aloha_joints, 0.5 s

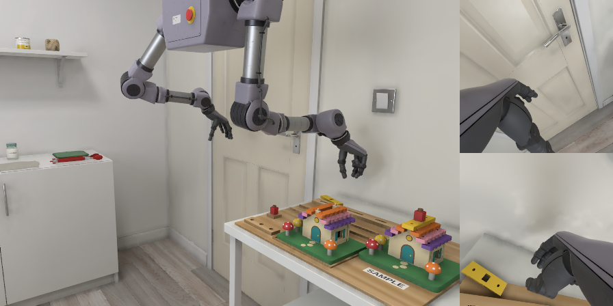R joints -6 -7 93 -21 -52 23, 443 -260 932, 0 0 -100, 95 -31 0, 26, tips 15 26 124, 22 68 125, 5 68 125, -11 40 66, -27 38 59. L joints -32 33 119 15 -48 21, 329 386 997, 0 1 -100, -100 0 0, 96, tips 15 12 123, 26 -105 124, 5 -106 125, -16 -106 122, -40 -102 103. Torso joints 680. Base. Camera -640 -984 1237, 59 79 -18, 80 -60 1
[-0.565, 0.572, 2.081, 0.253, -0.838, 0.365, 1.00, 0.015, 0.012, 0.123, 0.026, -0.105, 0.124, 0.005, -0.106, 0.125, -0.016, -0.106, 0.122, -0.040, -0.102, 0.103, -0.108, -0.122, 1.623, -0.359, -0.910, 0.399, 0.27, 0.015, 0.026, 0.124, 0.022, 0.068, 0.125, 0.005, 0.068, 0.125, -0.011, 0.040, 0.066, -0.027, 0.038, 0.059, 0.680, 0.000, 0.000, 0.000]

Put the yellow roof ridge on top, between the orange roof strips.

[-0.562, 0.561, 2.082, 0.252, -0.842, 0.357, 1.00, 0.015, 0.012, 0.123, 0.026, -0.105, 0.124, 0.005, -0.106, 0.125, -0.016, -0.106, 0.122, -0.040, -0.102, 0.103, -0.108, -0.116, 1.625, -0.356, -0.912, 0.399, 0.28, 0.015, 0.027, 0.124, 0.022, 0.068, 0.125, 0.005, 0.068, 0.125, -0.012, 0.040, 0.066, -0.027, 0.038, 0.059, 0.680, 0.001, 0.074, -0.002]
